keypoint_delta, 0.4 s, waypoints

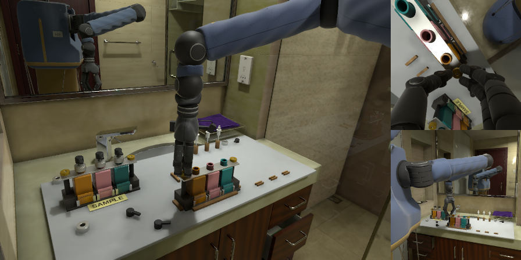R -9 403 691, 0 100 0, -11 0 -99, 13, tips 0 -18 176, 15 17 178, -15 18 178. Base. Camera 1348, 2 37 93, 100 -6 0

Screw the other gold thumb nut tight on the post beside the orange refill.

R498490500479500505520499496t500496500i500504500m500503500 B500500500
